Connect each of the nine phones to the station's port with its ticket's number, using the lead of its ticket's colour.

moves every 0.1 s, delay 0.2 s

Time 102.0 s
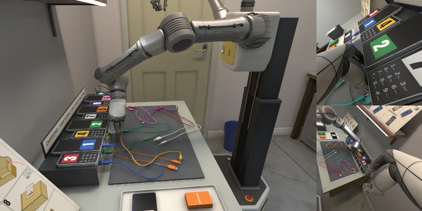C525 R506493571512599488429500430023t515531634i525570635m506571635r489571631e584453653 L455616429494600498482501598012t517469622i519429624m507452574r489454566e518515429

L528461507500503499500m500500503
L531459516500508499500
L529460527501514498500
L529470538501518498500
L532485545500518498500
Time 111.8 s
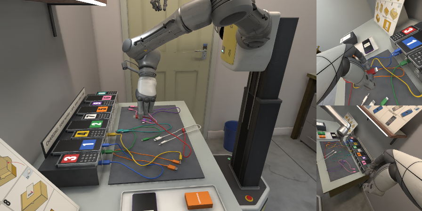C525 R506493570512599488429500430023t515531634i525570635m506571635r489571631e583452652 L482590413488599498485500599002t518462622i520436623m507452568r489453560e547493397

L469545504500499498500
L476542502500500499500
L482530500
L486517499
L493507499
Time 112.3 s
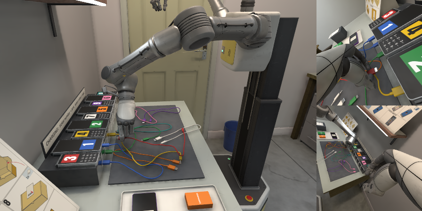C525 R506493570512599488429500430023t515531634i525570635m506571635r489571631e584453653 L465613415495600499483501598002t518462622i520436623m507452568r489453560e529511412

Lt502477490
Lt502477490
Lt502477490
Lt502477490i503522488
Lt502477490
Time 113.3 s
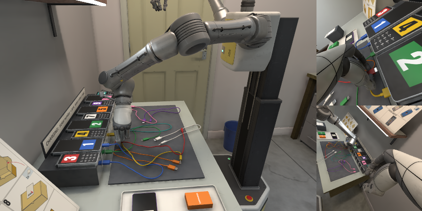C525 R506493570512599488429500430023t515531634i525570635m506571635r489571631e584453653 L462616415494600498483501599002t518462622i519436623m507452568r489453560e526515415

Lt503476489
L500499500500501500500t503476489
L498499500500502501500t503476489
L496499499500502501500t503476489
L495499499500503501500t503476489
L495500499501503501500t503476489
L496499499501503501500t503476489
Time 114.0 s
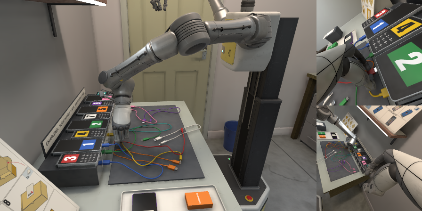C525 R506493570512599488429500430023t515531634i525570635m506571635r489571631e584453653 L461616415493600499485500599002t518463622i519436623m507452568r489453560e526515415

L497499499500502501500t503476489
L497499500t503476489
L497499500t503476489
L498499500t503476489
L498499500t503476489
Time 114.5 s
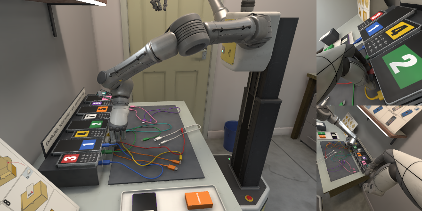C525 R506493570512599488429500430023t515531634i525570635m506571635r489571631e584453653 L458616414492600499490500599002t518463622i519436623m507452568r489453560e526516415

L498499500t503476489
L498499500t503476489
L496499501t503476489
L495499501t503476489
L494499500t503476489
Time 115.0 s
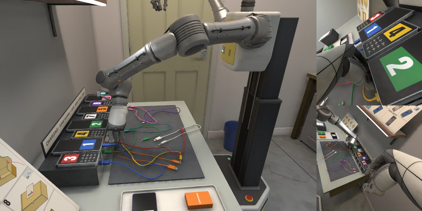C525 R506493570512599488429500430023t515531634i525570635m506571635r489571631e584453653 L457616414492600499489500599002t518463622i519436623m507452568r489453560e525517416

L494499500t503476489
L502500501t503476489
L502500501t503476489
Lt503476489
Lt503476489
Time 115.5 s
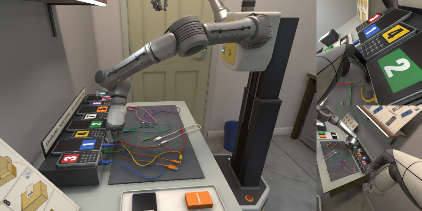C525 R507493571512599488429500430023t515531634i525570635m506571635r489571631e583452652 L456616414491600499489500599002t518462622i519436623m507452568r489453560e525517417

Lt503476489
Lt503476489
Lt503476489
L498499501t503476489
L496499501t503476489
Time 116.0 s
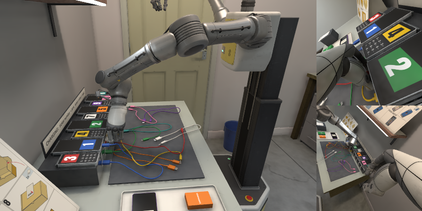C525 R506493570512599488429500430023t515531634i525570635m506571635r489571631e584452652 L456616414492600499489500599002t518462622i519436623m507452568r489453560e525517416

L495499500t503476489
L494499500t503476489
L493500500t503476489
L492500500t503476489
Lt503476489
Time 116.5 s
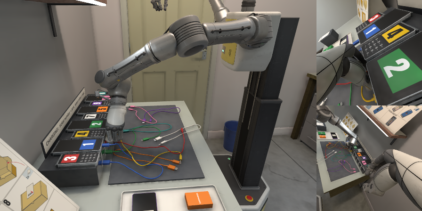C525 R507493571512599488429500430023t515531634i525570635m506571635r489571631e583452652 L455616414492600499489500599002t518462622i519436623m507452568r489453560e525517417

Lt503476489
Lt503476489
Lt503476489
L497499500t502484494i503515493
L499499501t500496499i500504499
L500499501t500501500i500499500
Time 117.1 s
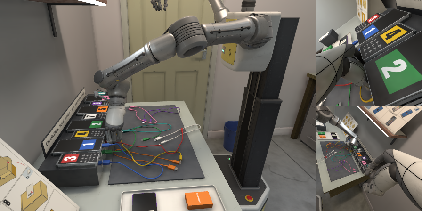C525 R507493571512599488429500430023t515531634i525570635m506571635r489571631e583452652 L455616414492600499489500599002t518463622i519436623m507452568r489453560e524518418

hold
Lt500501500
Lt500501500i500500499
Lt500504500i500498500
L502499500t499506500i499495500m500501504r500502504
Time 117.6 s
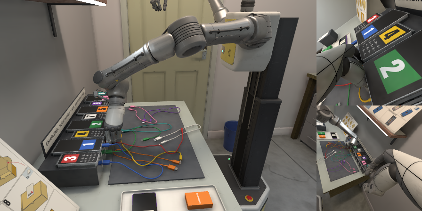C525 R506493570512599488429500430023t515531634i525570635m506571635r489571631e584452652 L454616414492600499489500599005t517464622i518434624m507452568r489453560e524517417

L502499500t499504500i499495500m500502507r500503507
L502497500i500497500m500502508r500503507
L506487500i500499500m500500507r500501506
L513475501i500501500m500499505r500500504
L523463505500497500500r500500503
